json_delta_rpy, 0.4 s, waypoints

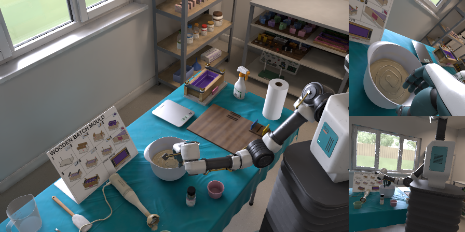R 526 -332 176, 1 -7 -100, 3 -100 7, 34, tips 15 22 125, 21 71 125, 4 72 126, -13 72 122, -28 74 109. Base. Camera 808 709 1434, -18 -72 -67, -97 24 0

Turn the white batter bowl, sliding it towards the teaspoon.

{"arm": {"position": {"x": 6.2, "y": 0.3, "z": -3.6}, "rotation": {"roll": -0.1, "pitch": 0.5, "yaw": 0.0}, "index": {"index_x": 0.0, "index_y": 0.4, "index_z": 0.0}, "middle": {"middle_x": 0.2, "middle_y": -0.2, "middle_z": -0.4}, "ring": {"ring_x": 0.0, "ring_y": -0.1, "ring_z": 0.0}, "little": {"little_x": 0.1, "little_y": 0.0, "little_z": 0.0}}, "base": {"forward": 2.0, "left": 0.3, "turn_left": 0.1}}
